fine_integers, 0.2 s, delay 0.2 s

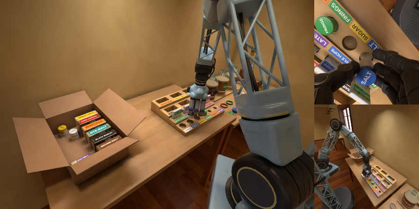R 328 -502 113, 0 1 -100, -27 96 1, 26, tips 0 -26 175, 30 19 177, 0 24 178, -30 24 178. Base. Camera 231 338 667, 32 -78 -54, -91 -40 5
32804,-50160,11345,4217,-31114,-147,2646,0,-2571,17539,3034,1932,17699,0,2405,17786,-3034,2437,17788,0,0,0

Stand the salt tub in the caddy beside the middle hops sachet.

32639,-50181,9366,3335,-31172,-147,1171,0,-2004,17350,3034,1945,17678,0,1870,17629,-3034,1943,17667,-1,-1,4
